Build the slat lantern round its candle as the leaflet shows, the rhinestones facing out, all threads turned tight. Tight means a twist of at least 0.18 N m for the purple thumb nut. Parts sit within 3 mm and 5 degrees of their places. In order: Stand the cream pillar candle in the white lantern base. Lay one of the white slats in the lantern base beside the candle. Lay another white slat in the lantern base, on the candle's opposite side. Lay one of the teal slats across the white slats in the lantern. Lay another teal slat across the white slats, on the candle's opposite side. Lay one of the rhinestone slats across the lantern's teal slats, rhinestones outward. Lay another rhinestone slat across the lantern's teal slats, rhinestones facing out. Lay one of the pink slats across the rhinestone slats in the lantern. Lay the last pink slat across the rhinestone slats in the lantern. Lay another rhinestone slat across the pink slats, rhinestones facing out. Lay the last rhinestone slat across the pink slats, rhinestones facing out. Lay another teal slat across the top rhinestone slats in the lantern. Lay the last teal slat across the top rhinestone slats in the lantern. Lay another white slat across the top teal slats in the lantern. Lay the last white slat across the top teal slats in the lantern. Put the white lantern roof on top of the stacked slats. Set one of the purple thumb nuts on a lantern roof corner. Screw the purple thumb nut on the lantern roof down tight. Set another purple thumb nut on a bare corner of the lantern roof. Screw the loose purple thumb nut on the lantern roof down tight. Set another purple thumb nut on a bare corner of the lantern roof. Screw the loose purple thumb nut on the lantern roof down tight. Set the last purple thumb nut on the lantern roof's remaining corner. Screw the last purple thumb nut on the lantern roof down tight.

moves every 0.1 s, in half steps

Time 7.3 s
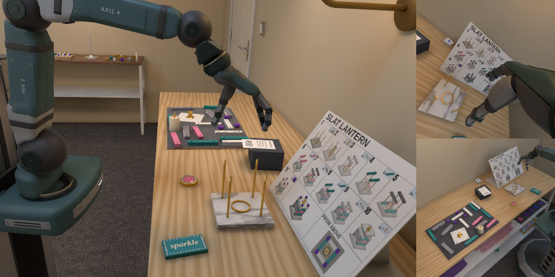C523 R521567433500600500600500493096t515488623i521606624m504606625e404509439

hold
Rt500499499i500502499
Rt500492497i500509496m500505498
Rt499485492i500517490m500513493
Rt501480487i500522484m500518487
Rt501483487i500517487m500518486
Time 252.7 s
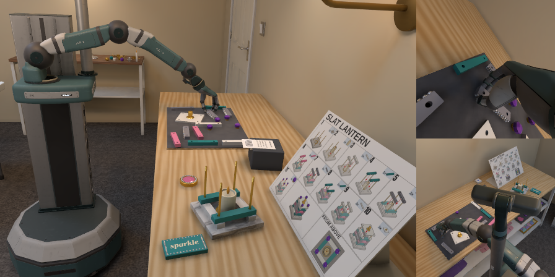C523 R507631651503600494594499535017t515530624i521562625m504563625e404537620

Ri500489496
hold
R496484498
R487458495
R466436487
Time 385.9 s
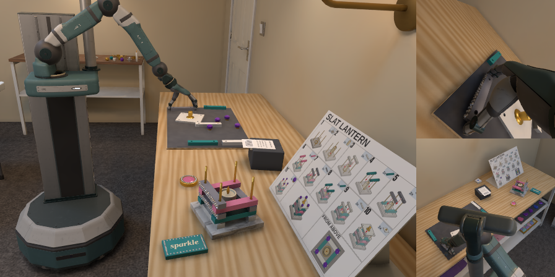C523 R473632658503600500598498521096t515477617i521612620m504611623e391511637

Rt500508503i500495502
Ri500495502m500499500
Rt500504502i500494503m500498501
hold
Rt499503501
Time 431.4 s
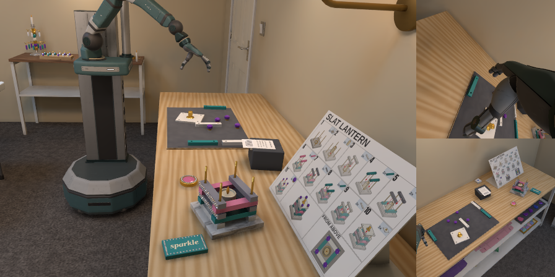C523 R486587686497598483599501488096t515475615i521619616m504620617e385495723

hold
R502498499
R507486495
R517482490497496500500
R537514479493492497500
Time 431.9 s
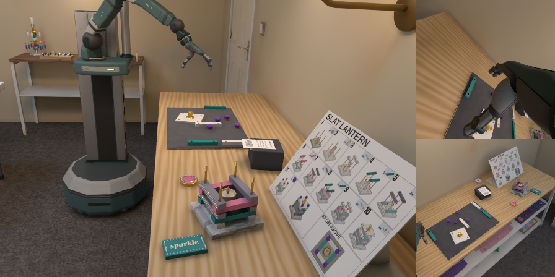C523 R489585685498598481599500490096t515475615i521619616m504620616e385495722

R554556469490490497500
R565582464489488498500
R568592464489488498500
R563590465488488496500
R560584467488490496500
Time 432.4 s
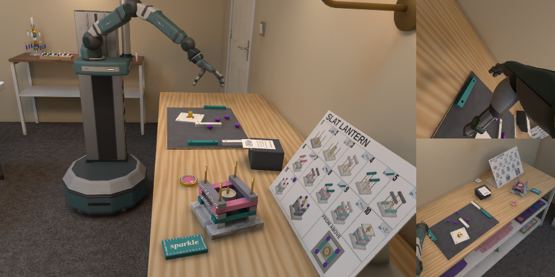C523 R506607675501596471600499500096t515475615i522619616m504620616e402514715

R552574473490492497500
R543564477490492497500
R528554485
R516544491496498498500
R508526497
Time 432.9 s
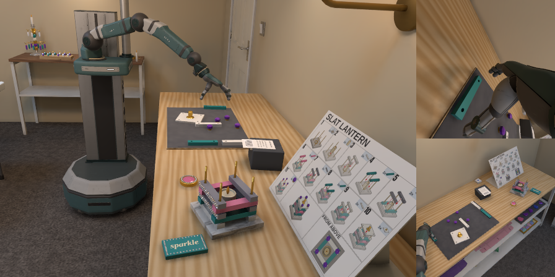C523 R515622670503594466600498505096t515475615i522619616m504620616e410532712

hold
hold
hold
R498522501
R498542501
R498546501
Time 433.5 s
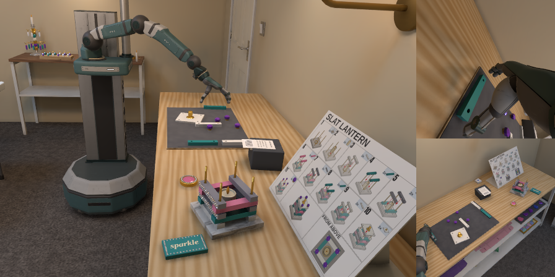C523 R515627670504594466600498505096t515475615i522619616m504620616e412536711

R500534500
R500518500
hold
R498500501
hold
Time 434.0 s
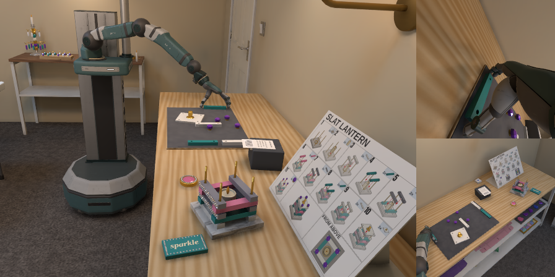C523 R515632670504594466600498505096t515475615i522619616m504620616e412539711

Rt500502502i500494504m500495504
Rt500505503
R500498500i500493504m500495504
Ri500493504m500494504
Rt500499500i500499501m500494503
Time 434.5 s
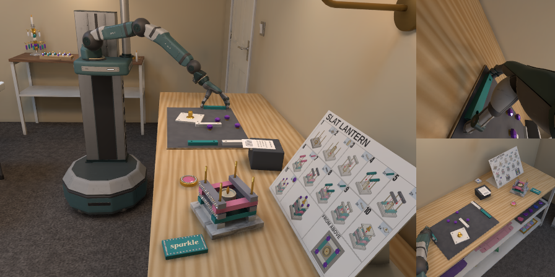C523 R515632670504594466600498505096t515478617i521613620m504614621e412539711

Rt500497498m500494503
Rm500494503
Rt500504502i500494503m500499500
Rt500509504i500492503
Rt500513505i500491503m500499499
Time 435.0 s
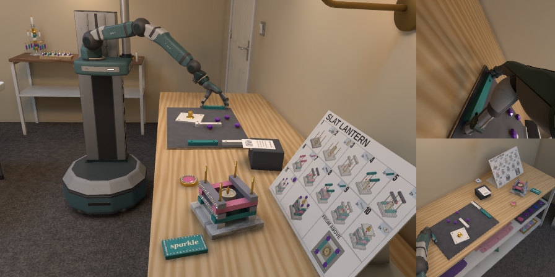C523 R515632670504594466600498505096t515476617i521612621m504610624e412538711

Rm500497500
Rt501509503i499491503
hold
Rm500495501
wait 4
Rt500507502i500490504
R500500500499500498500
hold
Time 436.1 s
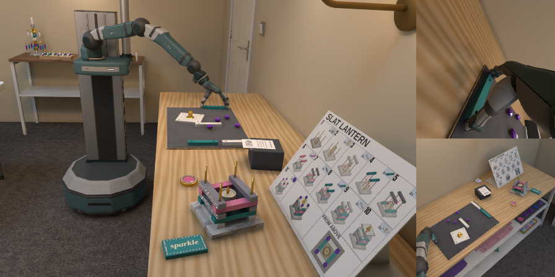C523 R515632670504594466600498505096t515480619i521613621m504611623e412538711

hold
R497476507500498500500
R494450519
R486436546500494500500t499505501i500490503
R476440573500490500500t500505502i500495502m500496502
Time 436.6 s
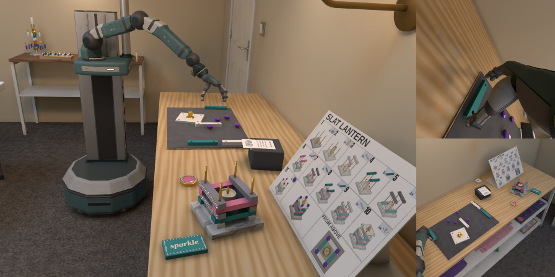C523 R513622677505594465600498509096t515486620i521602625m504606624e410530714

R468444594500488500500t500506502i500495502m500496502
R464446604500486500500t500499501i500493500m500497501
R475464572t500498501i500496500m500495500
R491486529t500498501i500498499m500495500
R501500504501500502500t500502501i500497499m500495500
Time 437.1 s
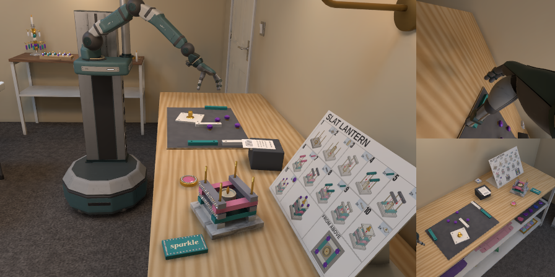C523 R507613694508594466599497516096t515487623i521596626m504599625e404514723

Rt500504502i500496500m500495500
Rt500504501i500495500m500495500
Rt500507501i500494500m500495500
Rm500495500
Rt500505500i500495500m500495500
